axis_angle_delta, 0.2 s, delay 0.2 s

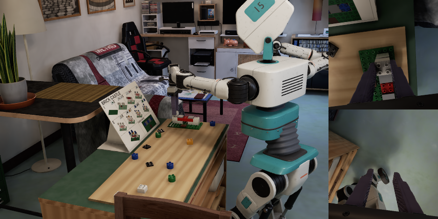R 280 -370 194, 0 0 -100, -63 -78 0, 44. L 619 109 87, 0 0 -100, 51 -86 0, 30. Base. Camera -897 1406 803, 74 -59 -33, -64 -77 -4

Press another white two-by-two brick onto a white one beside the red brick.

right position: 0.0 0.0 0.0
left position: -0.1 -0.1 -0.8; gripper: 0.0
base: 0.0 0.0 0.0
